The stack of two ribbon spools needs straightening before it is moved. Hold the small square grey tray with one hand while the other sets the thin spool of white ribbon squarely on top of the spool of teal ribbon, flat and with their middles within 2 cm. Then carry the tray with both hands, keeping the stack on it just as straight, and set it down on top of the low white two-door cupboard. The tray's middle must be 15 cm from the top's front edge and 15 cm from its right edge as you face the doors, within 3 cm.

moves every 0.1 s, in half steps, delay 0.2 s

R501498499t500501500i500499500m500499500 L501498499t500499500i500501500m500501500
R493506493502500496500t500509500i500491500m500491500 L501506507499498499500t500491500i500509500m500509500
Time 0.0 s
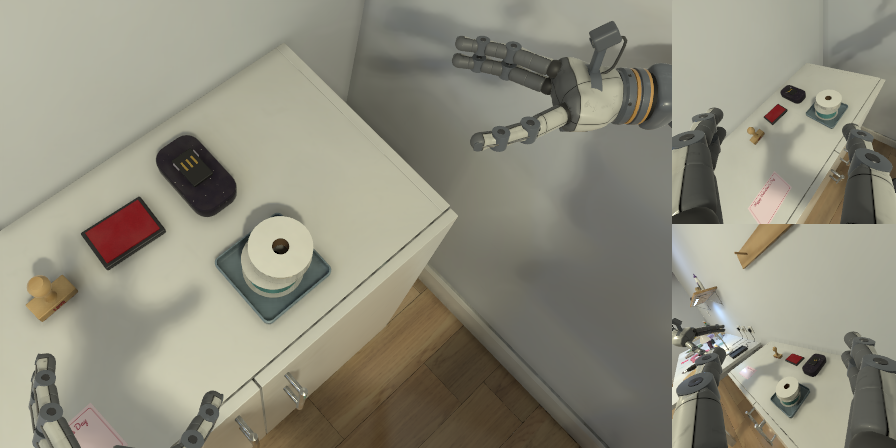C567 R548643343400507501503529596126t500425646i512574647m488574647e612640318 L465654266494550586595530489126t500575645i512426647m488426647e489628201

R482520487503498489500t500507502i500497501m500497501 L504518521497494497500t500488500i500512500m500512500
R468534478506496480500t500515504i500489503m500489503 L511534537494490494500t500489500i500511500m500511500
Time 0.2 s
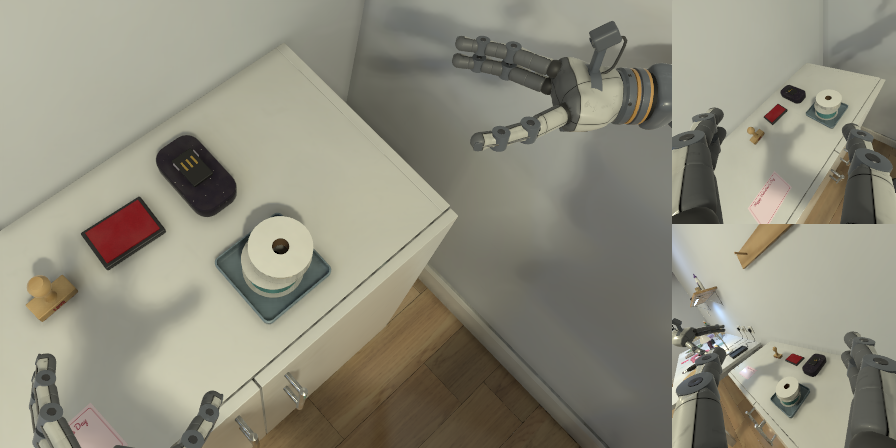C567 R548644343400507501503529596126t500426646i512573647m488573647e612640318 L465654266494550586595530489126t500574646i512427647m488427647e489628201

R460548472508496473500t500502499i500497499m500497499 L519546546493488493500t500491500i500511500m500511500
R451556466509496469500i500498499m500498499 L524554551492486494500t500493500i500511500m500511500
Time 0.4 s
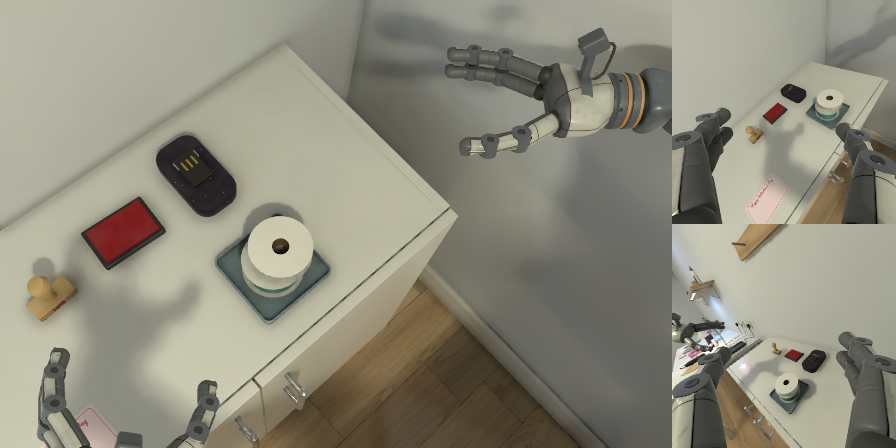C567 R545647341401512501504528596119t500432647i512569647m488569647e610640317 L465657269492552585595529491113t500566646i512436647m488436647e490629203

R446562466511496468500i500501498m500501498 L531562553490484493500t500494500i500511500m500511500
R444566465511496465500t500500499 L537566550490484493500t500494500i500511500m500511500
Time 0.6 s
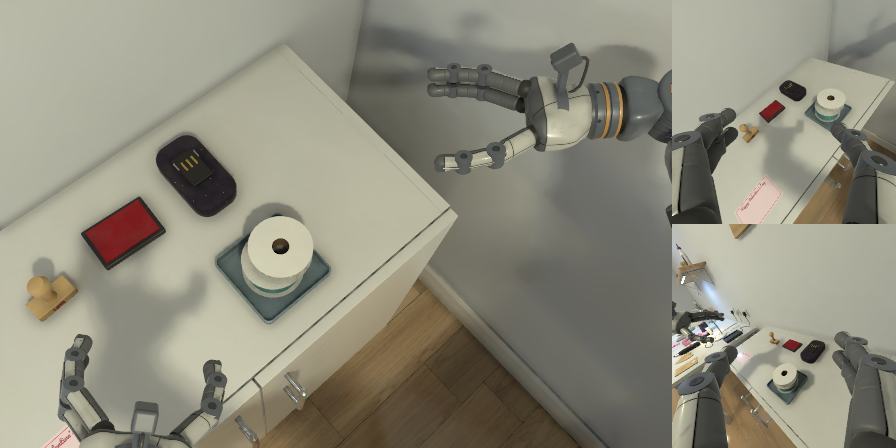C567 R541653338403522500505524597109t500437648i512563648m488563648e606640315 L467662275490554583596526495102t500561646i512441647m488441647e492632208

R444568465511496465500t500513503i500489502m500489502 L543568548492484491500t500494500i500511500m500511500
R444568468511496465500t500502500i500498500m500498500 L544568543492484491500t500493500i500511500m500511500
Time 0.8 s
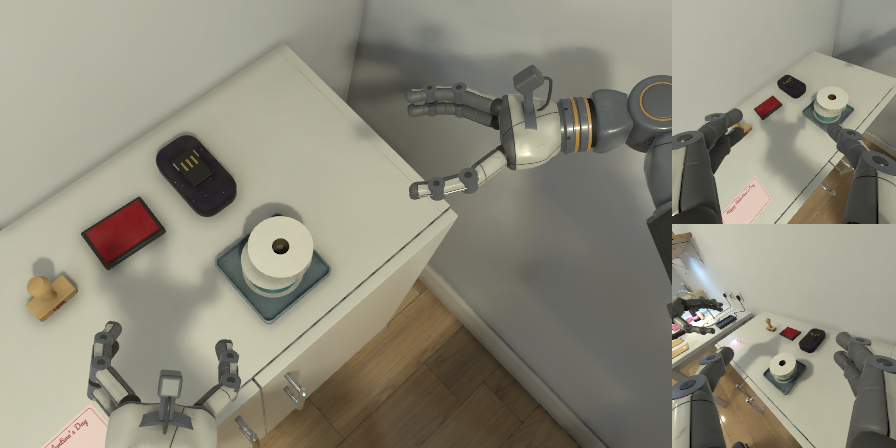C567 R533662334407537499507519598113t500434646i512565647m488565647e596641310 L472672282486558580597523501089t500556646i512450647m488450647e499637216

R443570469511496465500t500508501i500494501m500494501 L547568538490486493500t500492500i500512500m500512500
R444572471511496465500t500495499i500503499m500503499 L550570532490486493500t500491500i500512500m500512500
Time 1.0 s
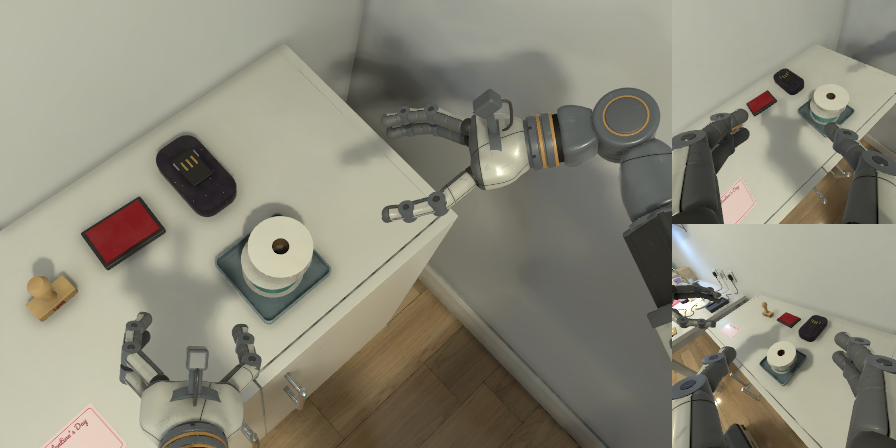C567 R527670331413549499507514599101t500441647i512559648m488559648e589641308 L476679287483561577598519506079t500552646i512456647m488456647e503642221

R444572473511494465500t500496499i500503499m500503499 L553572527492486491500t500491500i500512500m500512500
R448568478511496465500 L550570521493486493500t500491500i500512500m500512500
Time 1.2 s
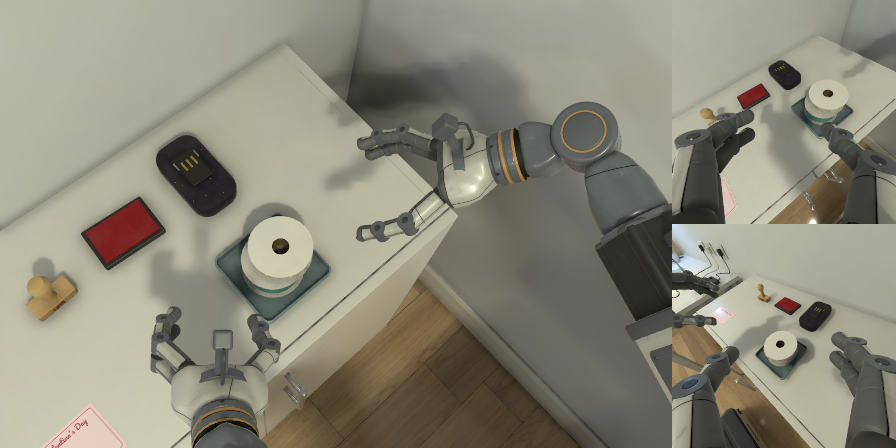C567 R521678328420559500507510599101t500441647i512560648m488560648e581643305 L481687290481564574598517510067t500547646i512463647m488463647e508646225

R454564481509496469500 L545564515493486493500t500491500i500513500m500513500
R461556485506496475500 L537556509492488494500t500489500i500513500m500513500
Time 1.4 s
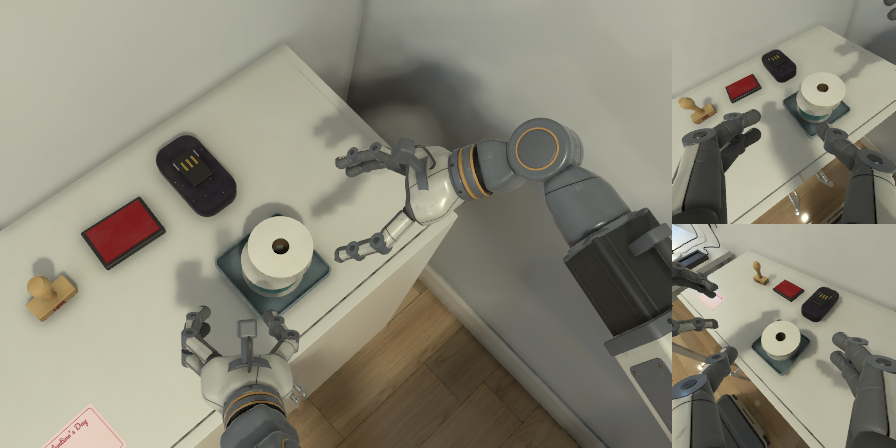C567 R515686326428569501506505600108t500437646i512562647m488562647e572644303 L487695293479567571598515515055t500542646i512470647m488470647e513651229

R468550489505498482500 L528550503493490496500t500488500i500506500m500506500
R475538494504500490500 L520540500497494497500t500487500i500506500m500506500
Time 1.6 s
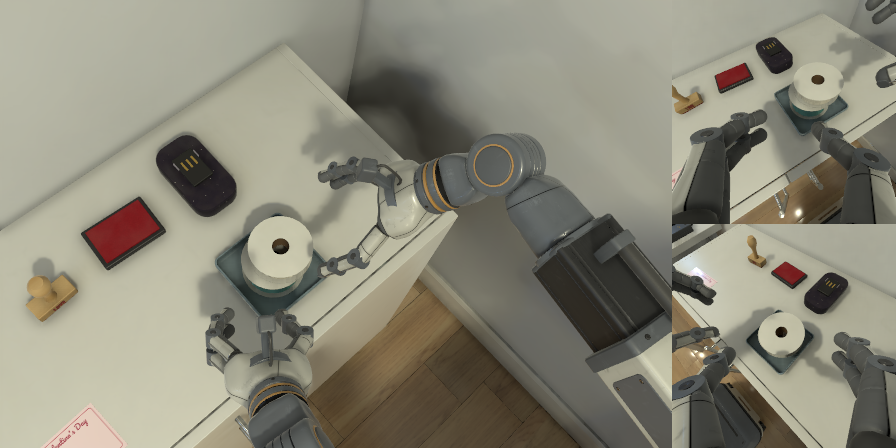C567 R512691324433574502505502600109t500436646i512563647m488563647e568645302 L490700294477569569597513519046t500538646i512475647m488475647e516654230

R483530497502500496500 L513530499t500487499
R490518498 L506518497t500496499i500505499m500505499
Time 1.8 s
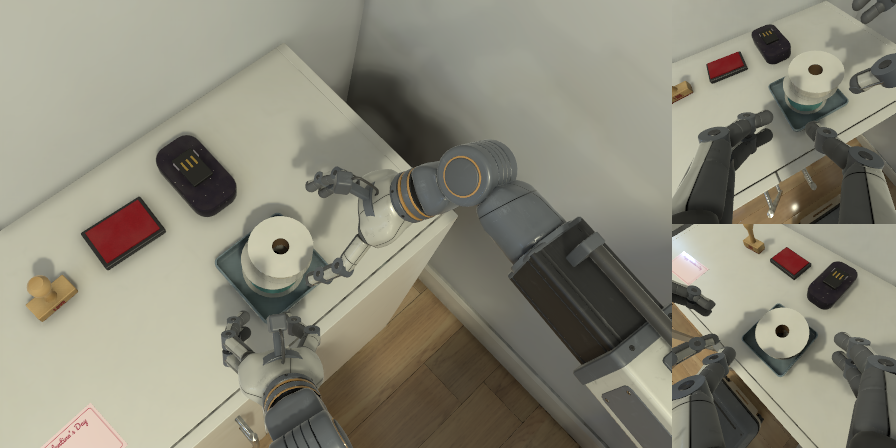C567 R509697324438578503505501600109t500436646i512563647m488563647e562648302 L492705294476570567597513521034t500531646i512480647m488480647e519657232

R496508498 L503508497t500487495i500511496m500511496
R499502499 L501500499t500497499i500502499m500502499
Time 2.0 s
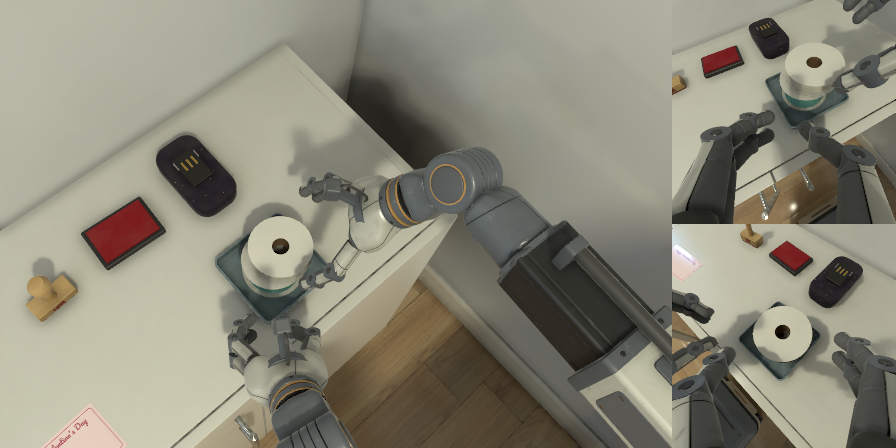C567 R507700324439579503505500600109t500436646i512563647m488563647e560650302 L493708294476570567597512522024t500523646i512482647m488482647e520660232

L501498499t500490497i500506498m500506498
Lt500501502i500494502m500494502
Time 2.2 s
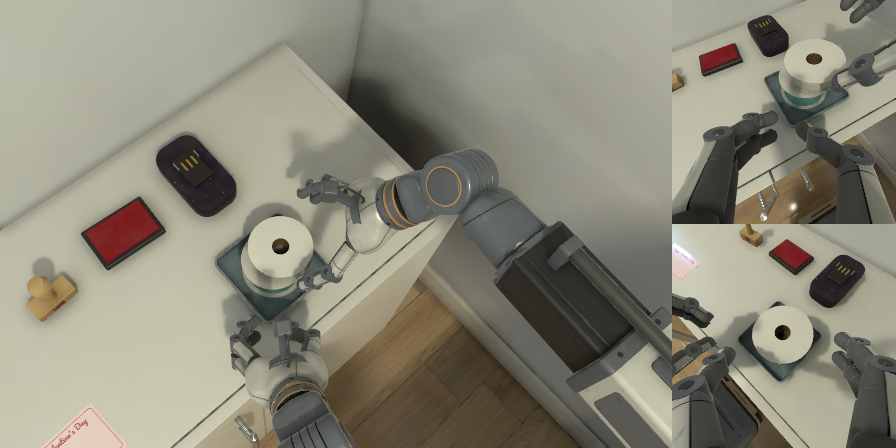C567 R507701324439579503505500600109t500436646i512563647m488563647e559651302 L493709294476570567597512522011t500517643i512489645m488489645e520661232

Lt500500501i500499500m500499500
Lt500503503i500495502m500495502
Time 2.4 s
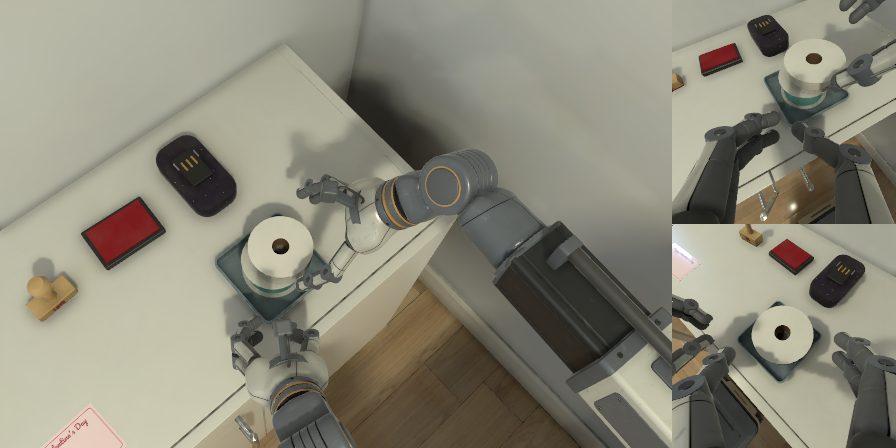C567 R507701324439579503505500600109t500436646i512563647m488563647e559651302 L494709294476570567597512522009t500515643i512488645m488488645e520661232

Lt500502501i500497501m500497501
R500496497
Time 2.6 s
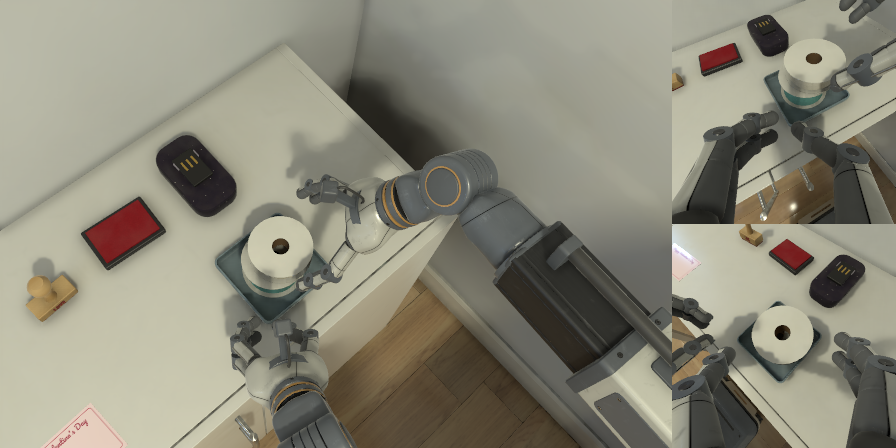C567 R507701324439579503505500600109t500436646i512563647m488563647e559651302 L494709294476570567597512522016t500518645i512485646m488485646e520661232

R502494496 L501494499
hold
hold
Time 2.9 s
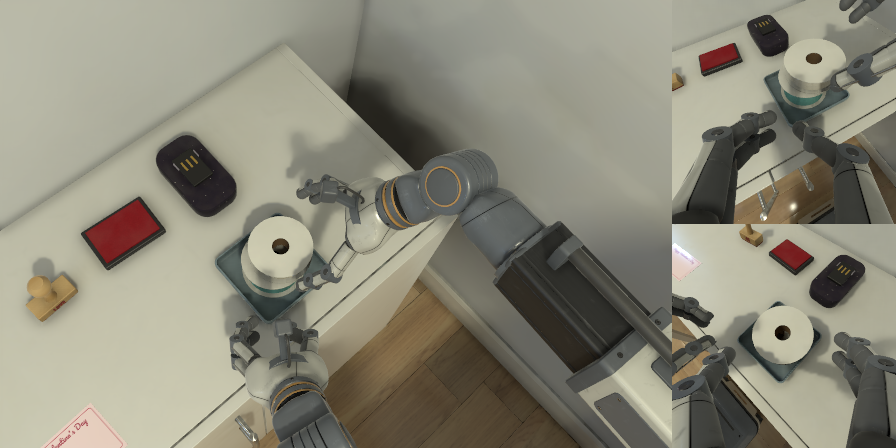C567 R507701323439579503505500600109t500436646i512563647m488563647e559651302 L494709294476570567597512522018t500518645i512484647m488484647e520661232

hold
R494508500 L496508510
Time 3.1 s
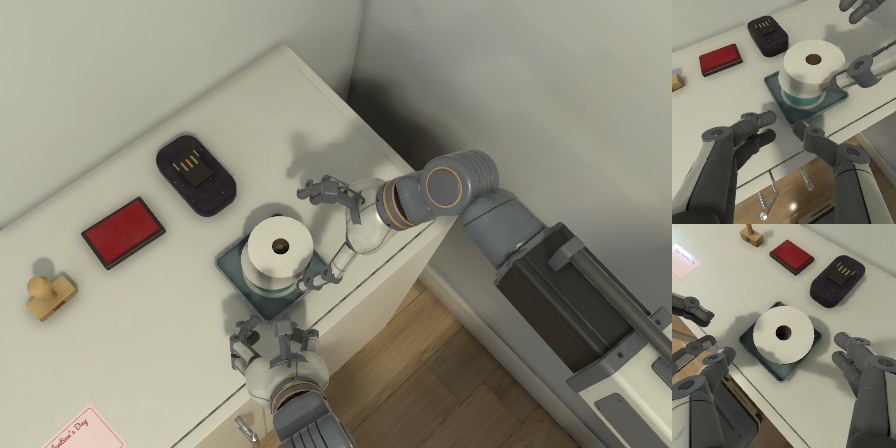C567 R507700323439579503505500600109t500436646i512563647m488563647e559651301 L494709294476570567597512522018t500518645i512483647m488483647e520660232

R486520503 L491518522500498500500
R477530502 L488530534
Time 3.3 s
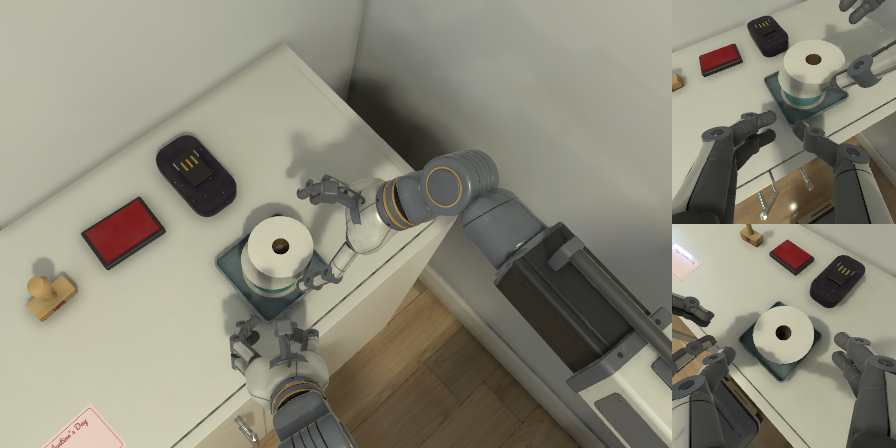C567 R506701323439579503505500600109t500436646i512563647m488563647e559651302 L493709295476570567597512522018t500518645i512483647m488483647e520661233

R474532502 L488538537
R476530501 L489540529
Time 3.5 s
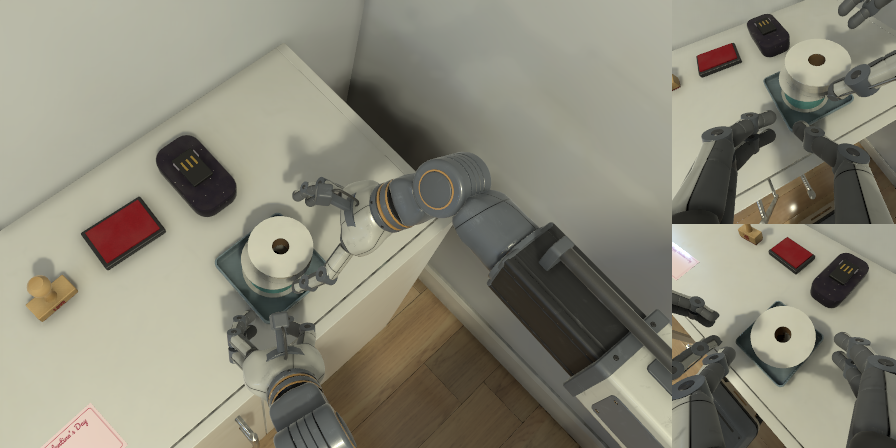C567 R504704324439579503505500600109t500436646i512563647m488563647e557654302 L492713298476571567597512523018t500518645i512483647m488483647e518664236

R480524500 L495534518
R486516497 L498526507
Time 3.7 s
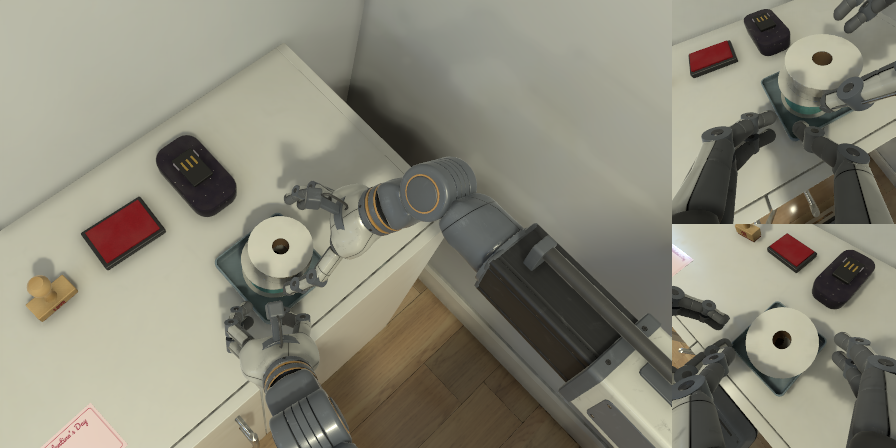C567 R501708324439579503505500600109t500436646i512563647m488563647e554657303 L491717302476571567597512522018t500518645i512483647m488483647e517667240

R490512498 L499518501
L500508500499500499500
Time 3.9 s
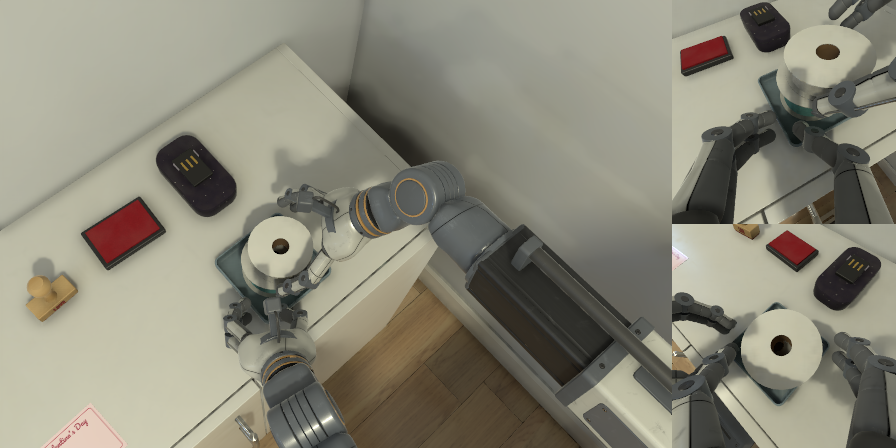C567 R500710324439579503505500600109t500436646i512563647m488563647e553659303 L490720303476570567597512522018t500518645i512483647m488483647e517670241

hold
L501496499500500500500
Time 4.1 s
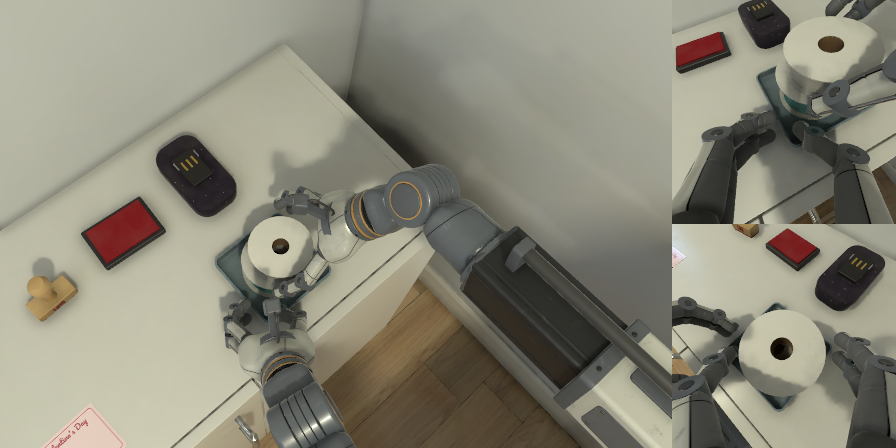C567 R499711324439579503505500600109t500436646i512563647m488563647e552660303 L490722303476571566597512522018t500518645i512483647m488483647e516671242

hold
hold
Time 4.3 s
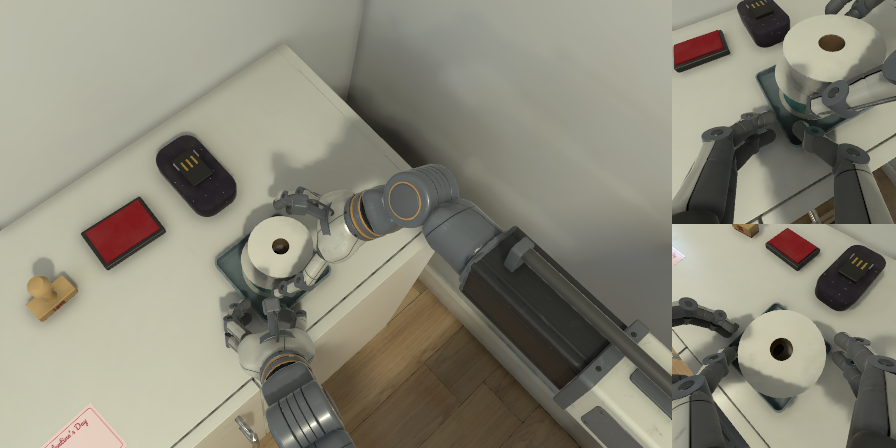C567 R499711324439579503505500600109t500436646i512563647m488563647e552660303 L490722303476571566597512522018t500518645i512483647m488483647e516671242

L501502499
L501508499
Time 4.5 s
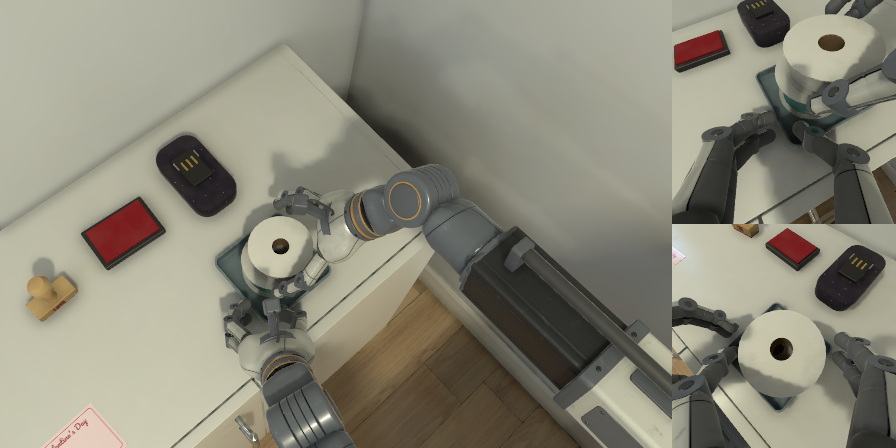C567 R499711324439579503505500600109t500436646i512563647m488563647e552660303 L490722303476571566597512522018t500518645i512483647m488483647e516671242

L500510500
L499506499
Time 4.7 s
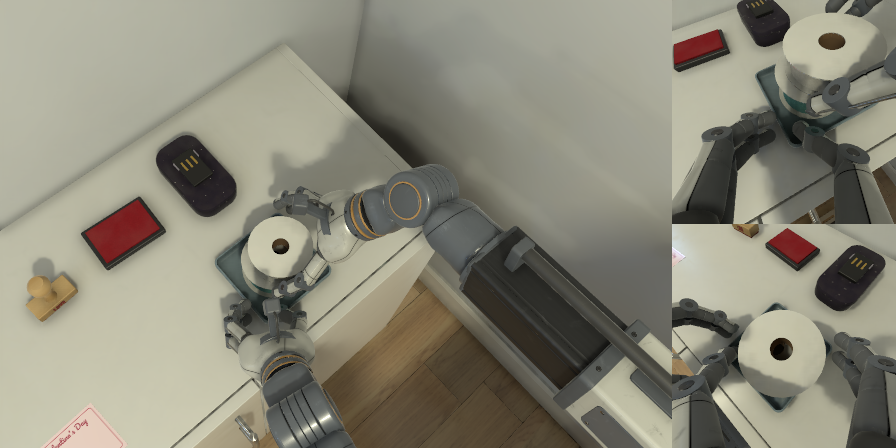C567 R499711324439579503505500600109t500436646i512563647m488563647e552660303 L490723303476571566597512522018t500518645i512483647m488483647e516671242

L500496497
hold
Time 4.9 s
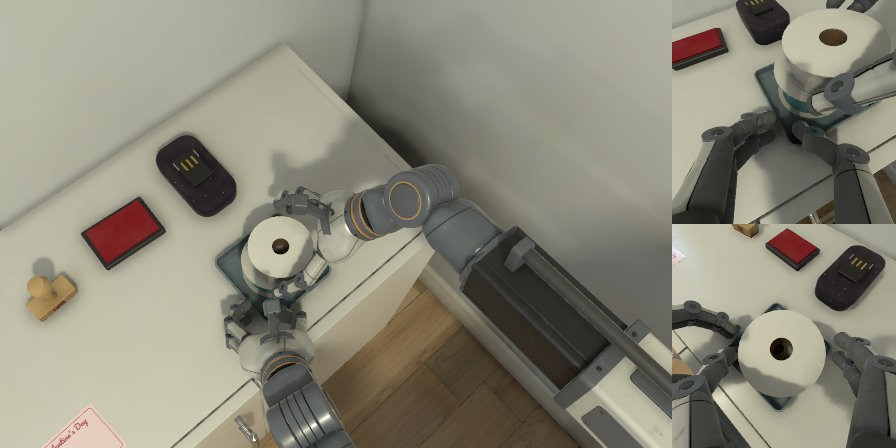C567 R499711324438579503505500600109t500436646i512563647m488563647e552660303 L490723303476571567597512522017t500518645i512483647m488483647e516672242

hold
hold
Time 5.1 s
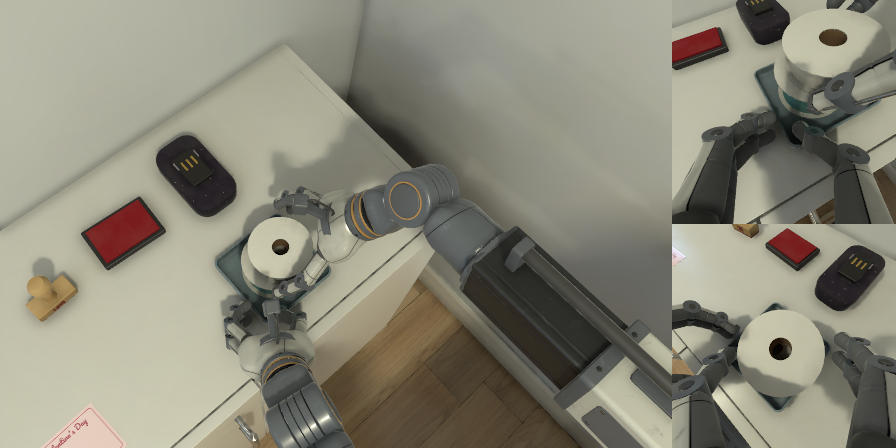C567 R499711324439579503505500600109t500436646i512563647m488563647e552660303 L490723303476571566597512522017t500518645i512483647m488483647e516672242

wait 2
Rt500507500i500495500m500495500 Lt500496500i500505500m500505500
Rt500513500i500489500m500489500
Ri500489500m500489500 Lt500496500i500505500m500505500
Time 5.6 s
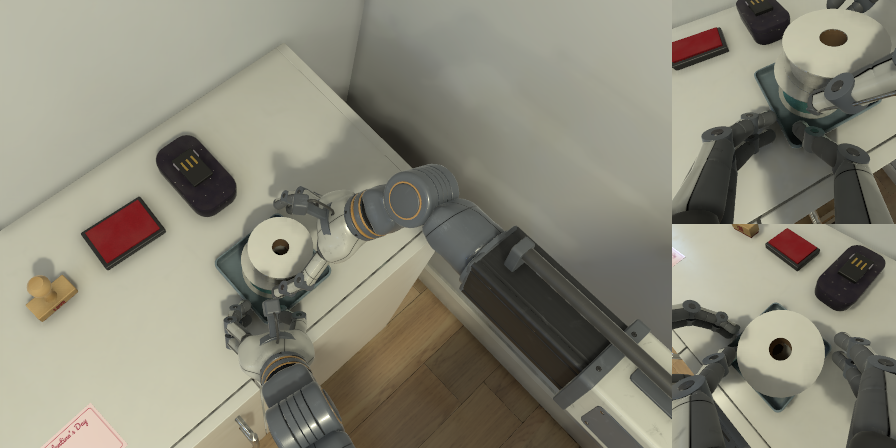C567 R499711324439579503505500600109t500437646i512563647m488563647e552660303 L490723303476571566597512522018t500518645i512483647m488483647e516672242

Ri500489500m500489500 Lt500496500i500505500m500505500
Rt500504500i500489500m500489500 Lt500496500i500505500m500505500
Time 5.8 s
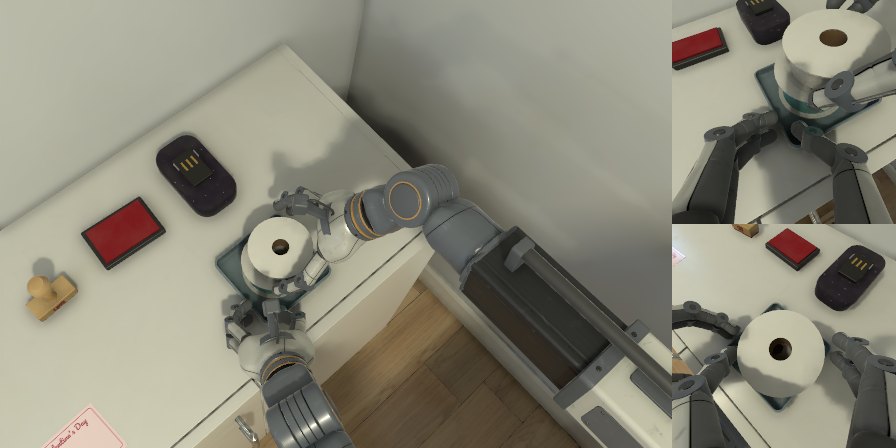C567 R499711324439579503505500600094t500445646i512556647m488556647e552660303 L490723303476571566597512522011t500515645i512487647m488487647e516672242

Rt500503500i500490500m500490500 Lt500496500i500505500m500505500
Rt500494500i500501500m500501500 Lt500496501i500505500m500506500
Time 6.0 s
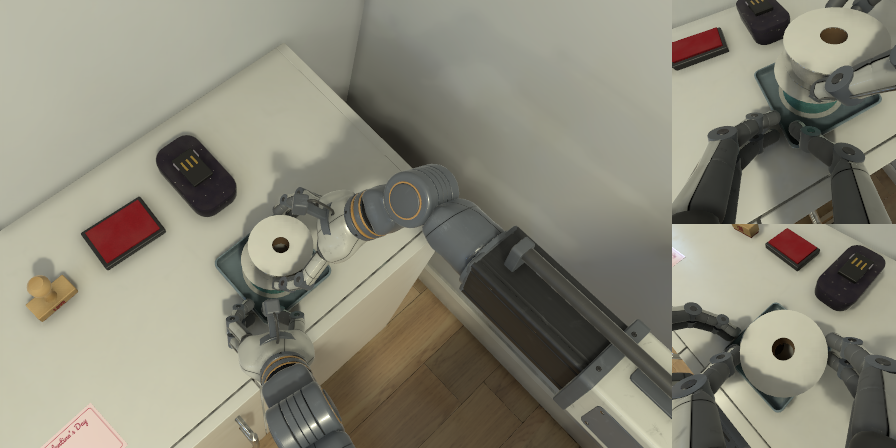C567 R499711324439579503505500600085t500448646i512550647m488551647e552660303 L490723303476571566597512522007t500513645i512489647m488489647e516672242

Rt500499500i500501500m500499500 Lt500496501i500504500
Rt500504500i500499500m500498500 Lt500495500
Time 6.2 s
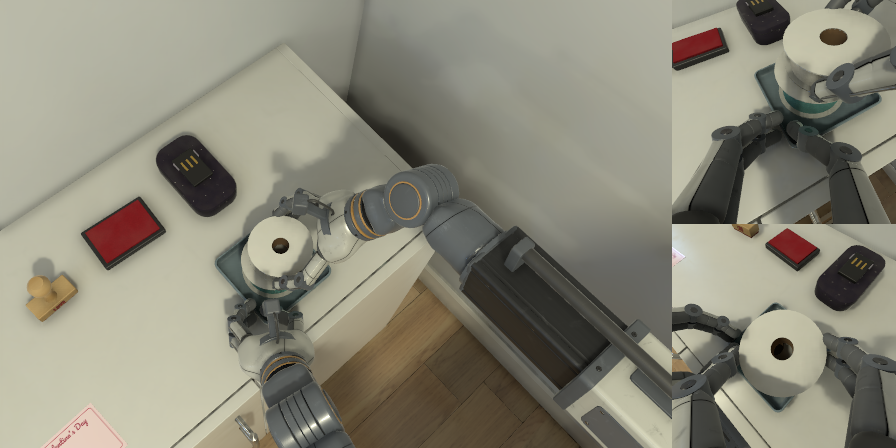C567 R499711324439579503505500600083t500448646i512547647m488548647e552660303 L490723303476571566597512522003t500511645i512492647m488491647e516672242

Rt500510500i500491500m500491500 Lt500498499i500502499m500503499
Lt500496497i500503498m500506497
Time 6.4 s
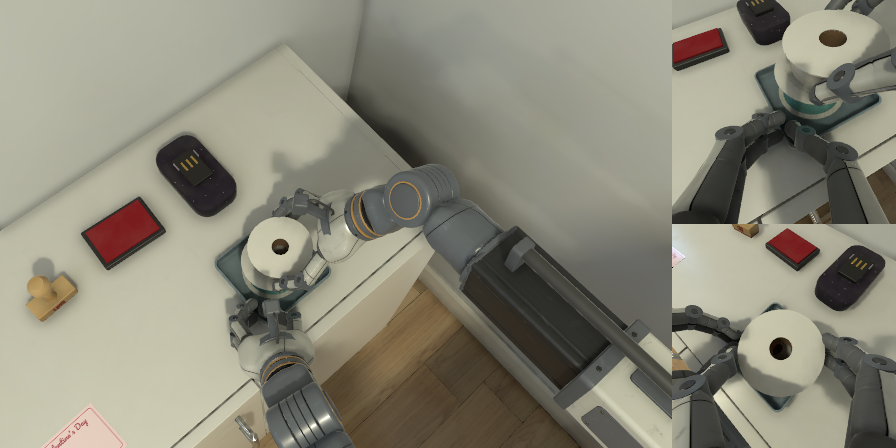C567 R499711324439579503505500600086t500445646i512548647m488548647e552660303 L490723303476571566597512522000t500509646i512495647m488493648e516672242

Rt500508500i500491500m500491500 Lt500495496i500505497m500507496
Rt500509500 Lt500495497i500503498m500506497
Lt500497499i500502500
